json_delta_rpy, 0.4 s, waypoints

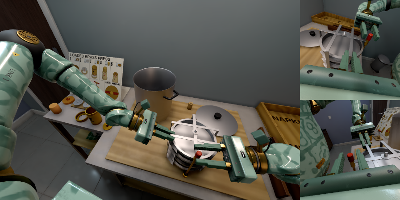R 329 -50 1048, -21 97 -15, 98 21 1, 34. L 375 46 1020, 15 -93 -34, -99 -17 0, 9. Base. Camera 133 31 1410, 68 27 -68, 37 -93 0

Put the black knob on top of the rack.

{"right": {"position": {"x": 24.1, "y": -23.3, "z": 20.5}, "rotation": {"roll": -7.4, "pitch": 0.3, "yaw": -5.3}, "grip": 0.49}, "left": {"position": {"x": 0.5, "y": 0.0, "z": -0.5}, "rotation": {"roll": -0.1, "pitch": 0.2, "yaw": 0.2}, "grip": 0.00}, "base": {"forward": 0.0, "left": 0.1, "turn_left": 0.0}}
